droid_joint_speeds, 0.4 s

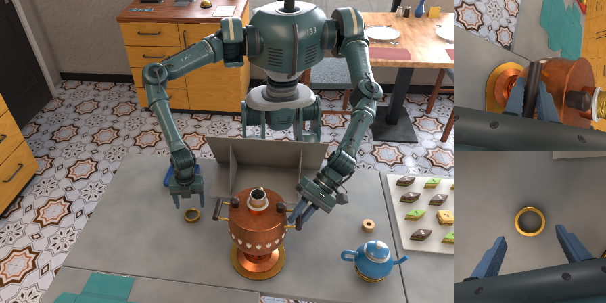R joints 83 60 -117 81 -88 58 -155, 461 -416 75, 0 0 -100, 6 100 0, 76. L joints 72 -3 -78 33 101 -39 -165, 677 -98 199, 38 -66 -65, -21 -75 63, 18. Torso joints 458. Base. Camera 1319 -301 1024, -76 3 -64, 8 100 -5

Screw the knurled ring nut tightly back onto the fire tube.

[-0.10, -0.05, 0.00, -0.07, 0.00, -0.09, -0.02, 0.31, 0.00, 0.00, 0.00, -0.01, 0.00, 0.00, 0.00, 1.00, 0.000, 0.000, 0.000, 0.000]
